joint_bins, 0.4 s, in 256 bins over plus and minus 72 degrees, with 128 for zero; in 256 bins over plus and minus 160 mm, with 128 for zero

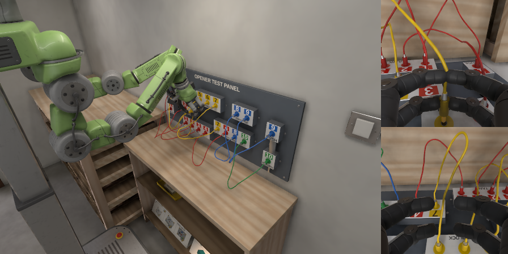R joints 0 -16 88 57 124 143 34, 549 -197 324, 32 0 -95, -1 100 0, 21, tips 18 -18 131, 18 18 130, -18 18 131, -18 -18 131. L joints -22 33 53 26 109 142 50, 632 47 299, 12 23 -97, -1 97 23, 0, tips 19 7 130, 18 -4 130, -18 -11 130, -18 12 130. Torso joints 771. Base. Camera -50 -914 805, 54 67 -51, 76 -65 -6

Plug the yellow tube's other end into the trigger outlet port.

128 129 127 128 128 128 128 41 128 128 128 128 128 128 128 128 128 128 128 128 129 134 121 127 131 125 130 0 128 128 128 128 128 128 128 128 128 128 128 128 128 128 128 128
